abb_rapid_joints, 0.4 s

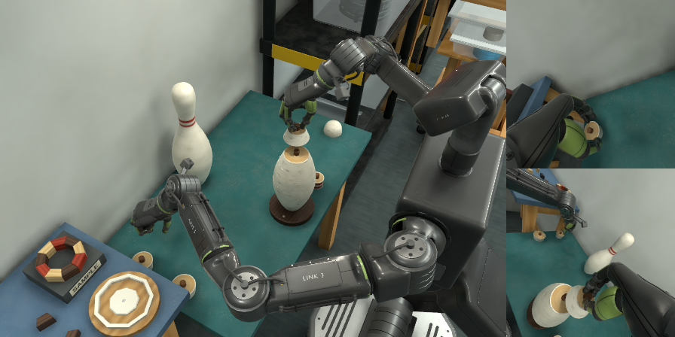R joints 95 32 -57 120 -101 101 -123, 403 -61 319, -1 0 -100, 90 43 -1, 7, tips 14 36 124, 24 57 126, 6 59 125, -10 43 56, -22 42 51. L joints 80 39 -77 76 50 -74 58, 650 274 120, 0 0 -100, -94 -34 0, 34, tips 15 -22 124, 24 -71 125, 6 -71 125, -10 -40 66, -21 -39 59. Torso joints 279. Base. Camera 78 777 1128, 32 -59 -74, -88 -47 -1
T_ROB_R: MoveAbsJ [94.5,32.5,-56.6,119.6,-101.0,100.7,-123.4], vmax, fine, tool0;
T_ROB_R: g_MoveTo 7.0;
T_ROB_R: Set_thumb [14.5,35.7,124.1];
T_ROB_R: Set_index [24.2,56.7,125.6];
T_ROB_R: Set_middle [5.6,58.7,124.9];
T_ROB_R: Set_ring [-10.2,42.8,56.1];
T_ROB_R: Set_little [-22.0,42.0,50.8];
T_ROB_L: MoveAbsJ [80.1,39.2,-77.0,75.8,49.9,-73.9,58.3], vmax, fine, tool0;
T_ROB_L: g_MoveTo 34.2;
T_ROB_L: Set_thumb [14.7,-22.0,124.3];
T_ROB_L: Set_index [23.9,-71.0,125.2];
T_ROB_L: Set_middle [6.5,-71.4,125.1];
T_ROB_L: Set_ring [-10.2,-39.9,65.9];
T_ROB_L: Set_little [-21.1,-39.3,59.4];
Set_torso [279.1];
Set_base [0.0,0.0,0.0];

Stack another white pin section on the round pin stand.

T_ROB_R: MoveAbsJ [98.1,30.7,-61.6,120.7,-100.4,97.9,-118.5], vmax, fine, tool0;
T_ROB_R: g_MoveTo 0.0;
T_ROB_R: Set_thumb [15.1,46.9,120.7];
T_ROB_R: Set_index [22.2,49.7,122.6];
T_ROB_R: Set_middle [6.6,53.7,122.9];
T_ROB_R: Set_ring [-10.5,42.2,56.0];
T_ROB_R: Set_little [-21.6,42.0,50.7];
T_ROB_L: g_MoveTo 34.4;
T_ROB_L: Set_thumb [14.6,-22.2,124.3];
T_ROB_L: Set_index [23.9,-71.4,125.1];
T_ROB_L: Set_middle [6.4,-71.6,125.2];
T_ROB_L: Set_ring [-10.3,-40.3,65.2];
T_ROB_L: Set_little [-20.8,-39.3,59.2];
Set_base [0.0,-0.1,0.0];
